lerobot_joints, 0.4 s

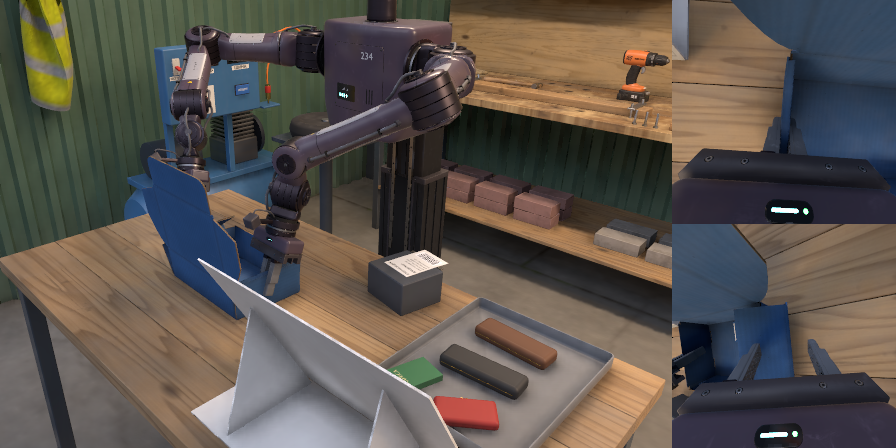R joints 95 53 -115 106 -41 -6 -35, 539 -158 97, 34 33 -88, -4 -93 -37, 67. L joints 92 32 -118 97 -54 -19 -28, 539 131 43, 34 -1 -94, -2 -100 0, 8. Torso joints 742. Base. Camera 1174 979 666, -64 -65 -41, -71 70 1
{"right_j1.pos": 94.8, "right_j2.pos": 53.3, "right_j3.pos": -114.6, "right_j4.pos": 105.6, "right_j5.pos": -40.7, "right_j6.pos": -5.8, "right_j7.pos": -34.9, "right_grip.pos": 61, "left_j1.pos": 92.3, "left_j2.pos": 31.8, "left_j3.pos": -117.8, "left_j4.pos": 97.2, "left_j5.pos": -53.8, "left_j6.pos": -19.4, "left_j7.pos": -28.4, "left_grip.pos": 8, "t1.pos": 741.7, "forward.pos": 0.0, "left.pos": 0.0, "turn_left.pos": 0.0}

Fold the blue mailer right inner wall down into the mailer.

{"right_j1.pos": 90.9, "right_j2.pos": 43.6, "right_j3.pos": -112.6, "right_j4.pos": 102.7, "right_j5.pos": -40.1, "right_j6.pos": -10.8, "right_j7.pos": -29.3, "right_grip.pos": 61, "left_j1.pos": 92.3, "left_j2.pos": 31.9, "left_j3.pos": -117.8, "left_j4.pos": 97.3, "left_j5.pos": -53.7, "left_j6.pos": -19.4, "left_j7.pos": -28.6, "left_grip.pos": 0, "t1.pos": 741.7, "forward.pos": 0.0, "left.pos": 0.0, "turn_left.pos": 0.0}
